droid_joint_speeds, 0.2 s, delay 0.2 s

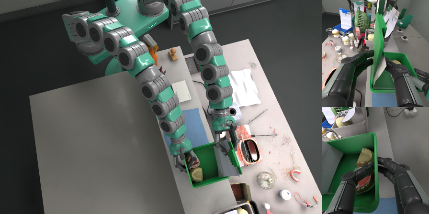R joints 24 15 -22 14 5 8 133, 922 -241 210, 74 -20 -64, -37 -92 -13, 0, tips 0 -6 144, 12 8 146, -12 9 146. L joints -16 18 1 12 34 6 57, 967 -87 313, 81 -40 -43, -41 -91 9, 0, tips 0 7 146, 12 -9 146, -12 -10 147. Camera 872 -353 1209, -23 18 -96, 61 79 1

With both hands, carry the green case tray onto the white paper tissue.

[-0.01, 0.00, -0.02, -0.04, -0.02, 0.04, 0.01, 1.00, 0.000, 0.000, 0.000, 0.000, 0.000, 0.000, 0.000, 0.000, 0.000, 0.10, -0.03, -0.03, 0.01, -0.13, 0.01, 0.17, 1.00, 0.000, 0.000, 0.000, 0.000, 0.000, 0.000, 0.000, 0.000, 0.000]
